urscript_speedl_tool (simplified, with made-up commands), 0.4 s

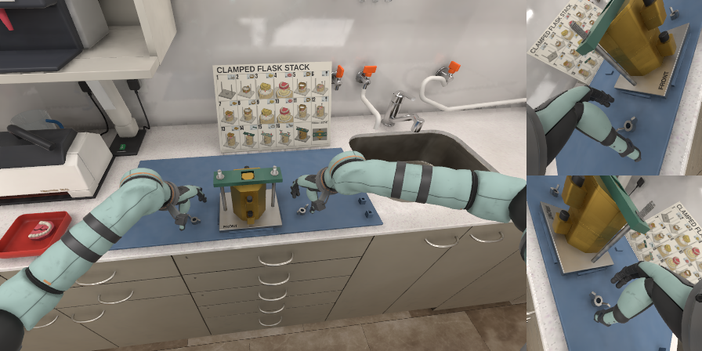R 116 524 440, 0 100 -1, -57 1 82, 55, tips 12 6 104, 18 73 105, 3 73 105. L -182 530 407, 0 100 0, -37 0 -93, 81, tips 13 11 103, 18 -89 104, 3 -89 105. Camera 582, 1 69 72, 100 -1 0

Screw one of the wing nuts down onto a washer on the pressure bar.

right: speedl(in_tool([0.000, 0.000, 0.013, 0.00, 0.00, 0.00]), a=5)
right: rq_move(82)
right: set_thumb([0.000, 0.000, 0.000])
right: set_index([0.000, 0.000, 0.000])
right: set_middle([0.000, 0.000, 0.000])
left: speedl(in_tool([0.000, 0.000, 0.000, 0.00, 0.00, 0.00]), a=5)
left: rq_move(0)
left: set_thumb([0.000, 0.000, 0.000])
left: set_index([0.000, 0.000, 0.000])
left: set_middle([0.000, 0.000, 0.000])
